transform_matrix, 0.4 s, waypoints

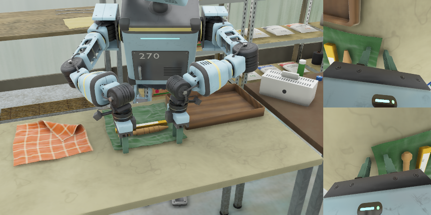R 622 -125 13, 1 0 -100, -95 -31 -1, 37. L 560 69 13, 0 0 -100, 95 30 0, 36. Base. Camera 1663 19 757, -87 -1 -49, -1 100 0
right matrix: 0.310 -0.951 0.010 0.622 -0.951 -0.310 0.003 -0.125 0.000 -0.010 -1.000 0.013; gripper: 0.037
left matrix: -0.303 0.953 0.000 0.560 0.953 0.303 -0.002 0.069 -0.002 0.000 -1.000 0.013; gripper: 0.036
base: 0.000 0.000 0.000

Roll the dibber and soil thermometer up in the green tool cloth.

right matrix: 0.310 -0.951 0.010 0.618 -0.951 -0.309 0.004 -0.127 0.000 -0.011 -1.000 0.013; gripper: 0.000
left matrix: -0.303 0.953 0.000 0.556 0.953 0.303 -0.002 0.067 -0.002 0.000 -1.000 0.013; gripper: 0.000
